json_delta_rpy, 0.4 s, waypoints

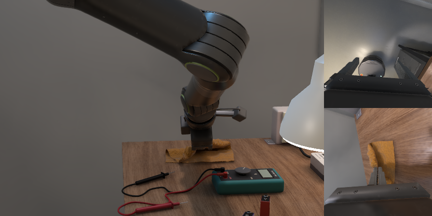R 372 -634 791, 68 -21 -70, -70 12 -71, 2. L 593 -68 961, 0 0 -100, 0 -100 0, 110. Camera -834 -280 1190, 95 -20 -24, -21 -98 0

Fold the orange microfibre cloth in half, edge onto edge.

{"right": {"position": {"x": -6.1, "y": 0.5, "z": -11.9}, "grip": 0.16}, "left": {"position": {"x": 0.4, "y": -0.4, "z": 0.0}, "rotation": {"roll": -0.1, "pitch": -0.1, "yaw": 0.0}}}
